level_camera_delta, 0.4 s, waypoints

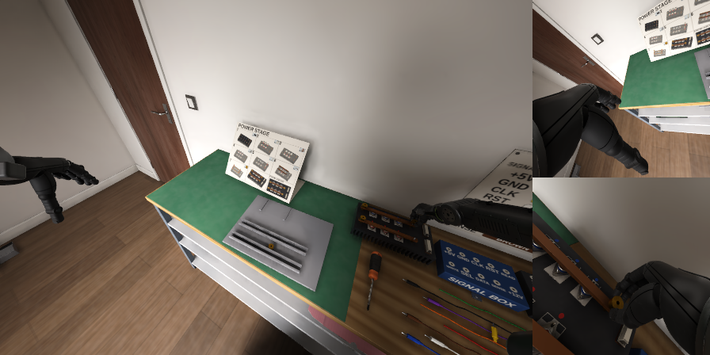R 580 579 414, -1 100 0, 38 1 92, 13, tips 11 26 104, 20 51 105, 5 51 105, -9 36 47, -18 35 43. L -377 259 242, 0 100 0, 13 0 -99, 81, tips 13 10 103, 18 -89 104, 3 -90 105, -11 -90 102, -24 -88 86. Base. Camera 663, 0 65 76, 100 0 0

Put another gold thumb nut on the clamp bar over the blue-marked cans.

R501500500500577499488t505512496i499493498m500494498r500500500l501499501 L500500500 B500500500
